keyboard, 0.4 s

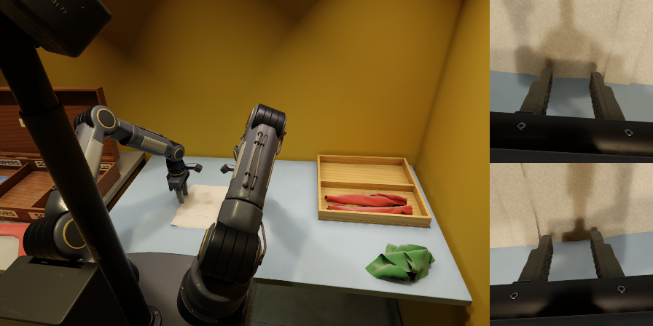R -40 821 946, 0 100 0, 17 0 98, 41. L -309 821 994, 0 100 1, -17 1 -99, 40. Base. Camera 1634, -4 56 83, 100 7 0

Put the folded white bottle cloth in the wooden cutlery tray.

R> a1 f5 s6 x1 L> a1 f4 s6
